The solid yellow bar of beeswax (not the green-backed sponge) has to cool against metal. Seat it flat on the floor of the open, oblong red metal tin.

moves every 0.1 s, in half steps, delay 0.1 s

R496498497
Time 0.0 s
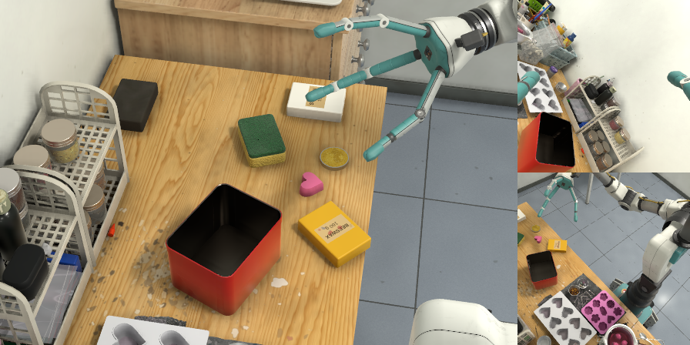C548 R522693459411514457455470584175t500404700i583548700m417548700e627725419

B500500506
B500500521
B500500539
B500500549
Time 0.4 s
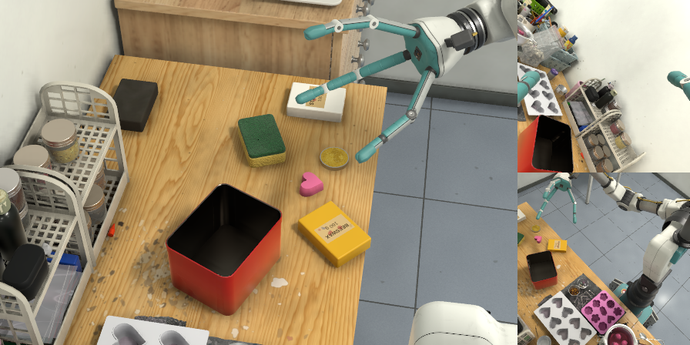C548 R517692458412513454452470582175t500404700i583548700m417548700e625725421

B500500549
R499498498 B500500538
B500500520
hold
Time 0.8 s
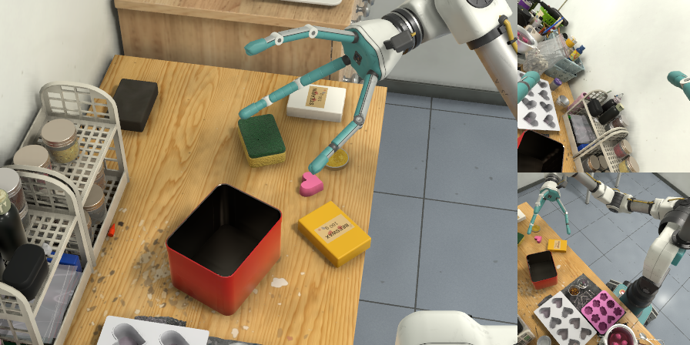C548 R500693451419514443441470575175t500404700i583548700m417548700e612725430

hold
hold
hold
hold
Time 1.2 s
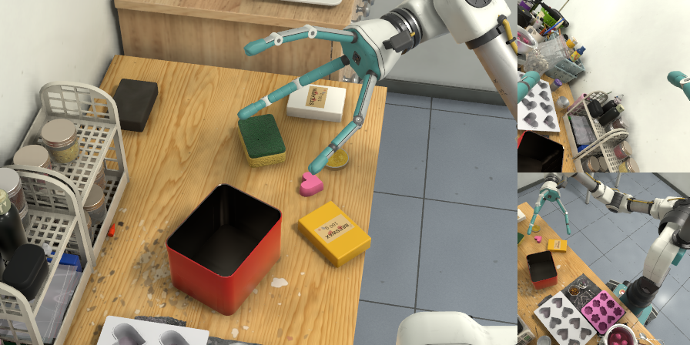C548 R501692452419514443441470575175t500404700i583548700m417548700e611725430

R503516501498500492500t500501500i499499500m501499500
R512536505496502484500t500505500i496498500m504498500
R522562511493506470500i496498500m504498500
R530580513489508458500t500505500i496498500m504498500
R536592517486512446500t500505500i496498500m504498500
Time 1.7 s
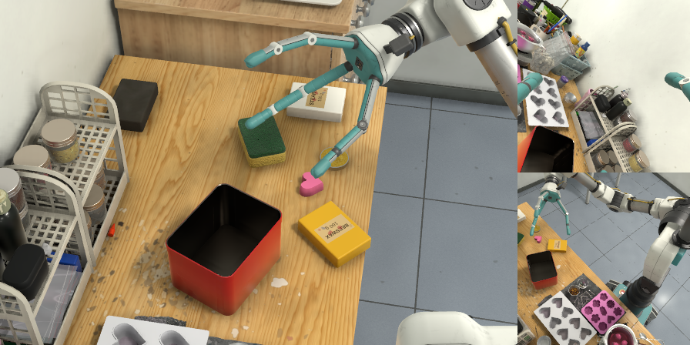C548 R503699453420519443440477577171t500408700i580546700m421546700e614725430

R540596519484516438500i496498500m504498500
R540590519485520435500t500511502i486492503m514492503
R539582517487524434500t500501500i499500500m501500500
R535574515489528433500i502501499m498501499
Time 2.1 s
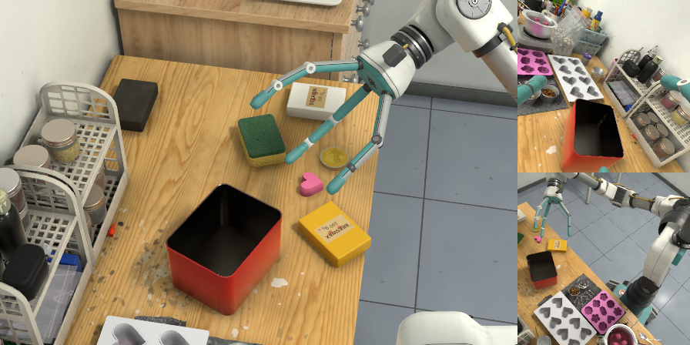C548 R510717456426541447444505583156t500415700i573542701m427542701e621721431

R533566514490532435500
R530560513491536437500
R529556511493538438500
R529552511494540439500
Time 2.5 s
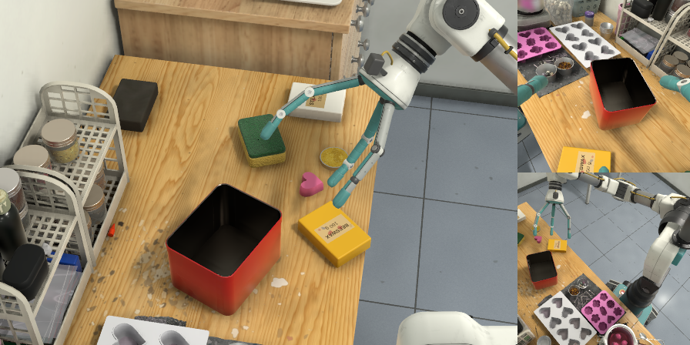C548 R518733460440568458472532591159t500414700i574543700m426543700e626714433

R526548511498542442500
R524544510502546444500
R521542509503548446500
R520540507506550449500
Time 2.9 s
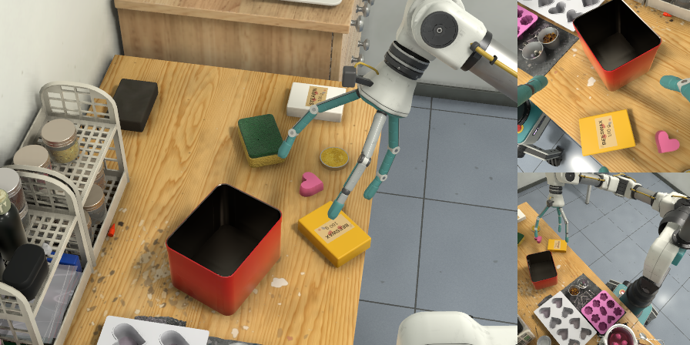C548 R524742463456584468505538593159t500414700i574543700m426543700e627709435

R517540507507552451500
R516538505511554453500
R514536504514554454500
R511532503516552459500e477474512
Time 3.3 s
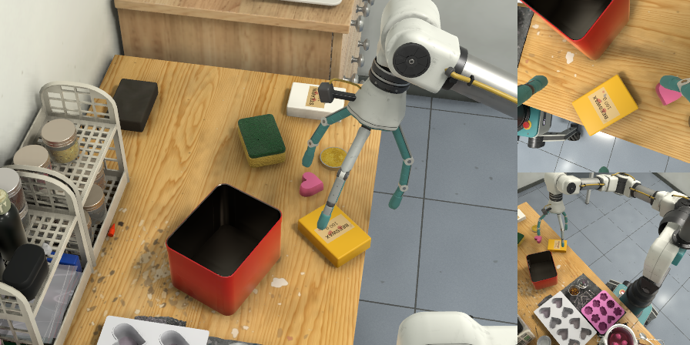C548 R529750466476595483544527586159t500414700i574543700m426543700e624706437

R508528502516546466500e483458514
R505524502515540474500e486464512
R504520500512532480500
R502520499507524487500
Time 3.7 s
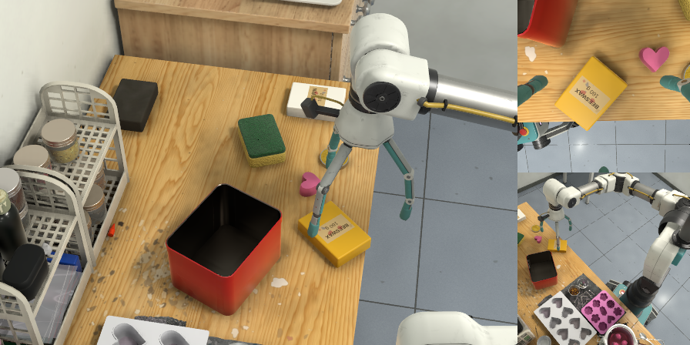C548 R532756468495600496571506570159t500414700i574543700m426543700e621700439

R502518499503516494500
R502512499
hold
hold
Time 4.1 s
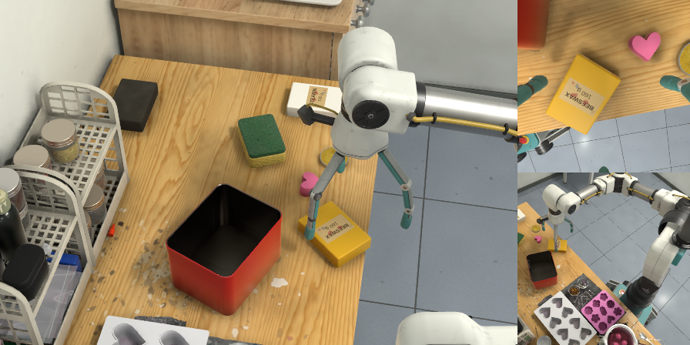C548 R533760468500600500579500561159t500414700i574543700m426543700e619700439

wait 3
R496498497
R496496497
hold
hold
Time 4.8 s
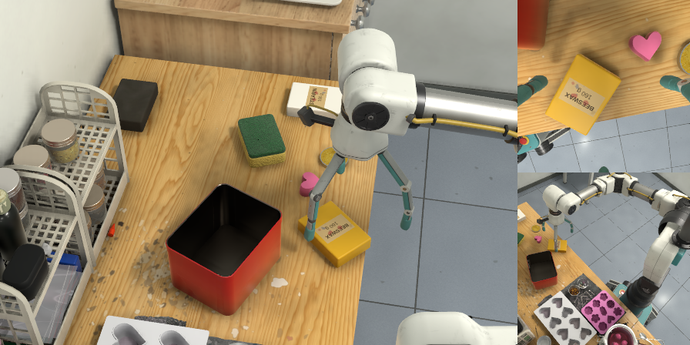C548 R533760468500600500579500561159t500414700i574543700m426543700e619700439

hold
R501506497500502500500
R504514498500504500500
R505524497
R504528498
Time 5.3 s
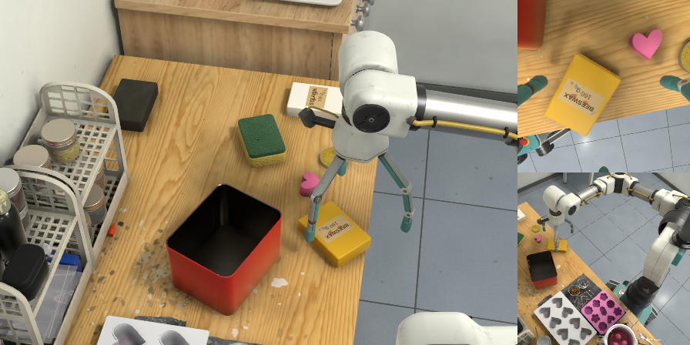C548 R534762468500600500580500560159t500414700i574543700m426543700e619701439

R502528499
R500522500
R499516498
R499510498
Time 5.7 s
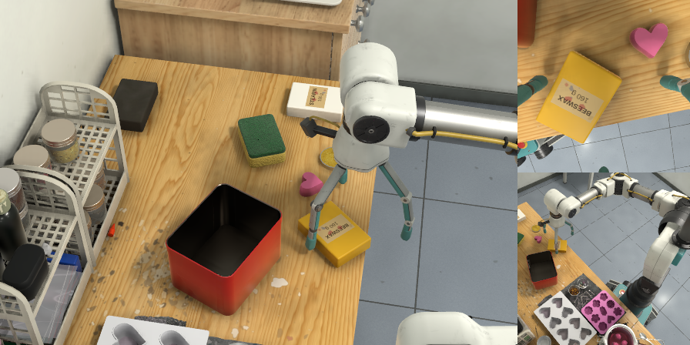C548 R534766468500600500580500560159t500414700i574543700m426543700e620704438

hold
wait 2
Rt500504500i496498500m504498500
hold
Rt500504500i496498500m504498500
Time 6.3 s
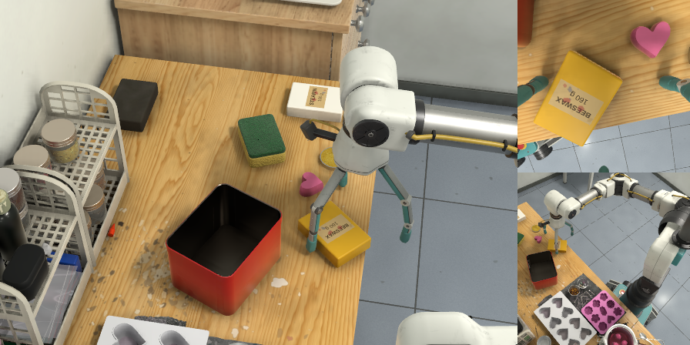C548 R534768468500600500580500560154t500417700i572542700m428542700e620705438

Rt500504500i496498500m504498500
Rt500504500i496498500m504497500
Rt500504500i496497500m504497500
Rt500499500i496497500m504497500
Ri496497500m504498500
Ri496498500m504498500
Ri496498500m504498500
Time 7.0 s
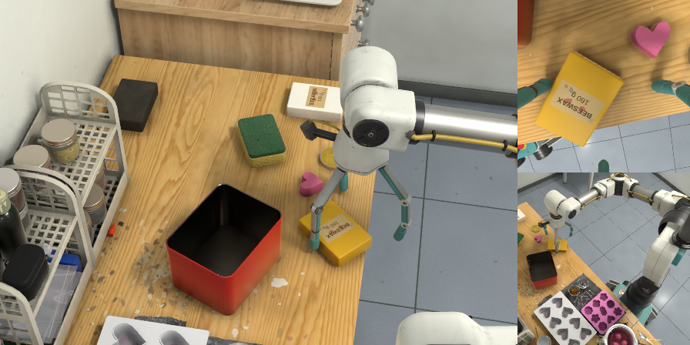C548 R534768468500600500580500560138t500420700i563536700m437537700e620704438

Rt500499500i496498500m504498500
Ri496497500m504498500
Ri496497500m504497500
Rt500499500i496497500m504497500
Ri495498500m504497500
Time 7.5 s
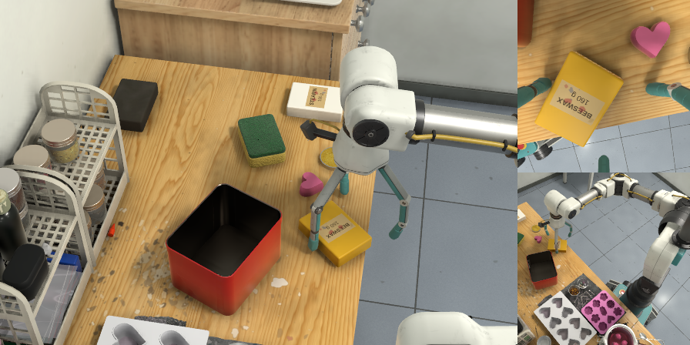C548 R534768468500600500580500560129t500419700i557533699m443533699e620704438

Ri495498500m505498500
Rt500499500i495498500m505498500
Ri496497500m505498500
Ri496497500m504497500
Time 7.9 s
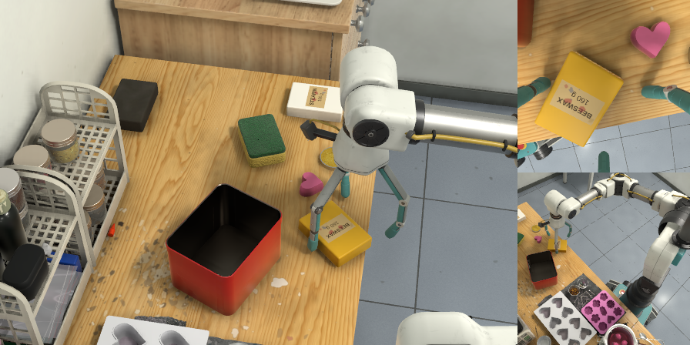C548 R534768468500600500580500560122t500418700i551530699m448530699e620704438

Ri496497500m504497500
Rt500499500i495498500m504497500
Ri495498500m505498500
Ri496498500m505498500
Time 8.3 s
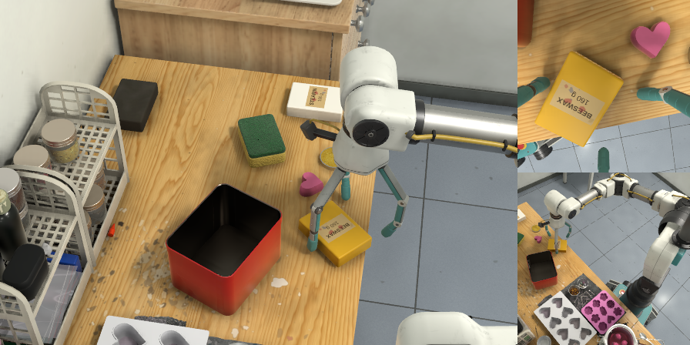C548 R534768468500600500580500560114t500417700i546527699m453527699e620704438

Ri496497500m504498500
Ri496497500m504497500
Ri496497500m504497500
Ri496498500m504497500
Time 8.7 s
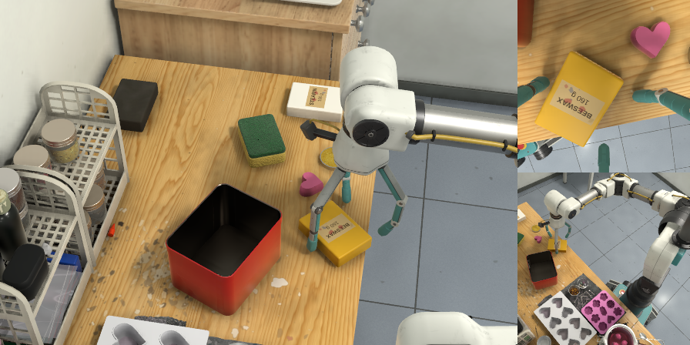C548 R534768468500600500580500560106t500417700i541524699m459524699e620704438

Ri496498500m504498500
Ri496498500m504498500
Ri496498500m504498500
Ri496498500m504498500
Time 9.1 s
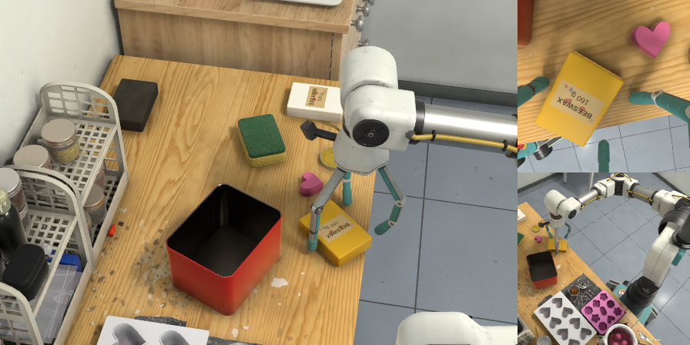C548 R534768468500600500580500560099t500417700i537521699m463521699e620704438

Ri496498500m504498500
Ri496497500m504497500
Ri496497500m504497500
Ri496497500m504497500
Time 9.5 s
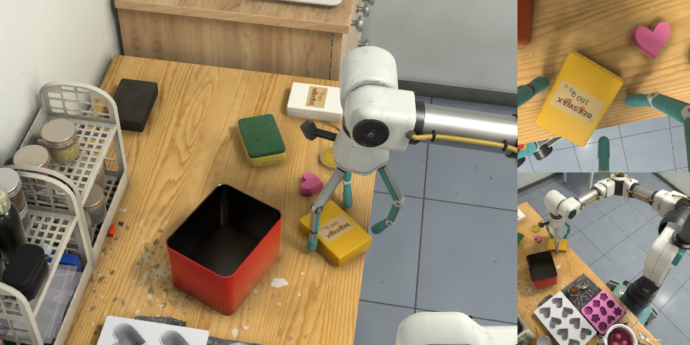C548 R534768468500600500580500560092t500417700i532518700m468518700e620704438

Ri495498500m505498500
Ri495498500m505498500
Ri495498500m505498500
Ri496497500m504497500
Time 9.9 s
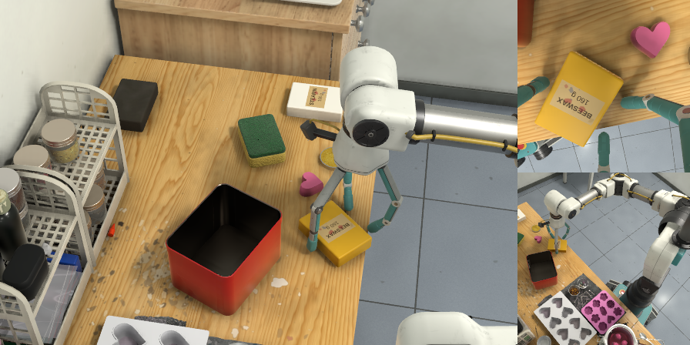C548 R534768468500600500580500560083t500417700i526515700m474515700e620704438

Ri496497500m504497500
Ri496497500m504497500
Ri496498500m504498500
Ri496498500m504498500
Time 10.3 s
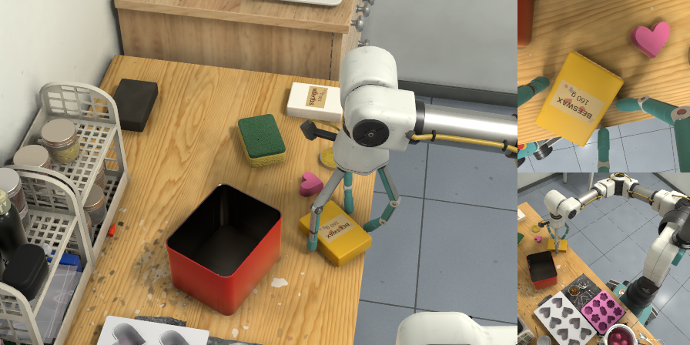C548 R534768468500600500580500560075t500417700i521512700m479512699e620704438

Ri496498500m504498500
Ri496498500m504498500
Ri496498500m504498500
Ri496498500m504498500
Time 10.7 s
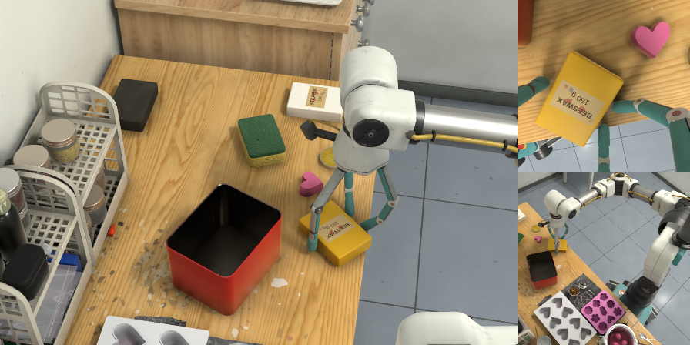C548 R534768468500600500580500560068t500417700i516509699m484509699e620704438

Ri496497500m504497500
Ri496497500m504497500
Ri496497500m504497500
Ri496498500m504498500
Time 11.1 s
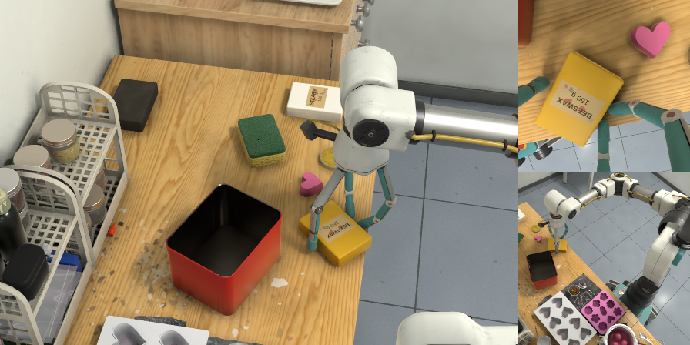C548 R534768468500600500580500560059t500417700i511506699m489506699e620704438

Ri496498500m504498500
Ri496498500m504498500
Ri496498500m504498500
Ri495497500m505497500
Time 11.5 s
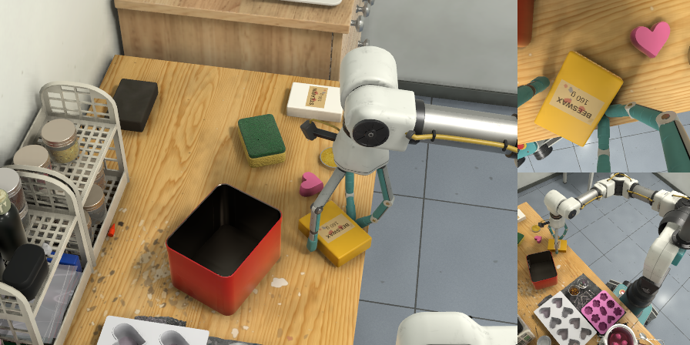C548 R534768468500600500580500560053t500417700i507504700m493504700e620704438

Rt500501500i498499499m502499499
Rt500502500i498499499m502499499
Ri497499500m503499500
Rt500504500i497499500m503499500
Rt500504500
Rt500504500i497499499m503499499
Rt500501500i495498498m505498498
Rt500505501i489494495m510494495
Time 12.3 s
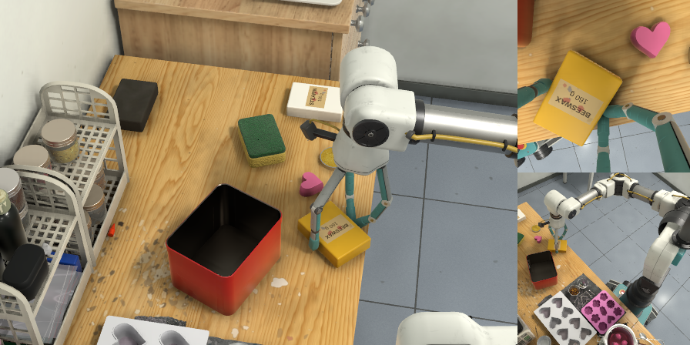C548 R534768468500600500580500560047t500421700i505502700m495502700e620704438

R497496499t500510502i484491493m516491493
R497488499t500513502i482490492m518491492
R497474499t500513502i482491492m518491492
R496452497m518491492
R495432496501498502500
R487410493501494502500e496440514
